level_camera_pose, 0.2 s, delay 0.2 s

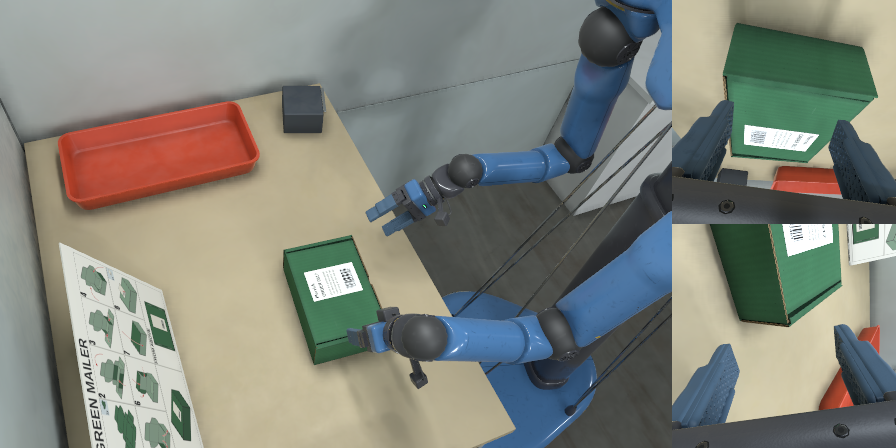R 197 1093 828, -78 58 -26, -55 -82 -18, 80. L 164 1067 538, -25 85 47, -93 -8 -35, 80. Base. Camera 1996, 7 80 60, 100 -8 0
R549773457422558474445418482080 L541767384475585547407492465080 B500500500

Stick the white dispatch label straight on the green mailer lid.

done
